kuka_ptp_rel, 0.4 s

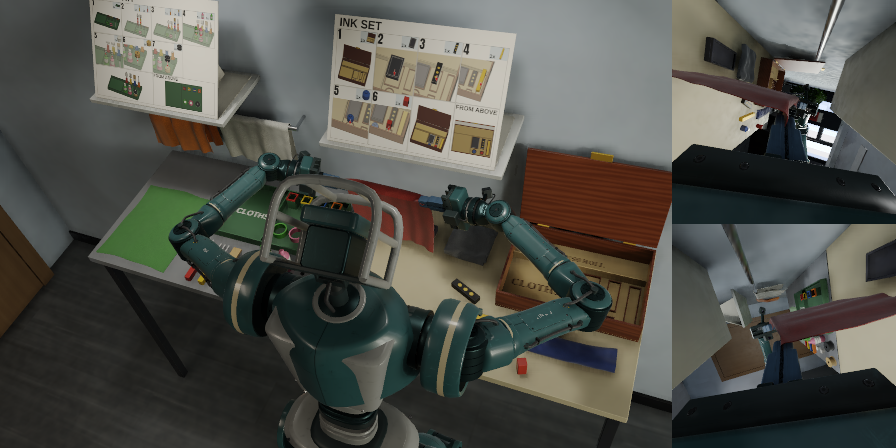R joints 68 43 -77 97 140 -30 19, 508 2 246, 16 96 -21, 0 -21 -98, 2. L joints 55 63 -57 85 150 -63 4, 509 225 247, 17 -96 -24, 0 -24 97, 2. Torso joints 429. Base. Camera -568 -419 1512, 56 36 -75, 39 -91 -15

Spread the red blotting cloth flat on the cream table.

R: PTP_REL {A1 -2.49, A2 -2.19, A3 1.74, A4 -4.43, A5 0.60, A6 -2.18, A7 -3.30}
R: GRIP(0.0)
L: PTP_REL {A1 -2.37, A2 -3.77, A3 3.10, A4 -4.47, A5 -2.92, A6 -2.04, A7 -0.58}
L: GRIP(0.0)
